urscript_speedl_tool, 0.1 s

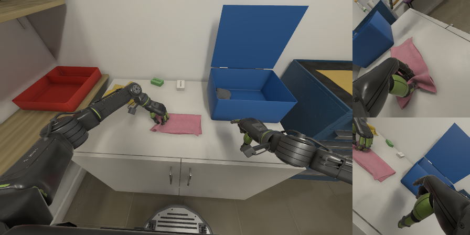R 253 462 309, -6 96 29, -16 -29 94, 72, tips 15 -12 123, 15 105 124, 6 44 75, -10 40 67, -21 39 60. L -90 564 457, 2 100 -3, -100 2 5, 8, tips 16 -40 122, 21 -61 125, 4 -64 124, -12 -59 122, -28 -61 110. Base. Head 3 49. Camera 583, 0 75 66, 100 0 0

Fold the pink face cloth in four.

speedl(in_tool([0.000, 0.000, 0.000, 0.00, 0.00, 0.00]), a=5) # right
rq_move(63) # right
set_thumb([0.000, 0.000, 0.000]) # right
set_index([0.000, 0.000, 0.000]) # right
set_middle([0.000, 0.000, 0.000]) # right
set_ring([0.000, 0.000, 0.000]) # right
set_little([0.000, 0.000, 0.000]) # right
speedl(in_tool([-0.002, -0.002, -0.012, 0.00, 0.00, 0.00]), a=5) # left
rq_move(255) # left
set_thumb([0.000, 0.000, 0.000]) # left
set_index([0.000, 0.000, 0.000]) # left
set_middle([0.000, 0.000, 0.000]) # left
set_ring([0.000, 0.000, 0.000]) # left
set_little([0.000, 0.000, 0.000]) # left
set_base([0.000, 0.000, 0.00])
set_head([0.00, 0.00])
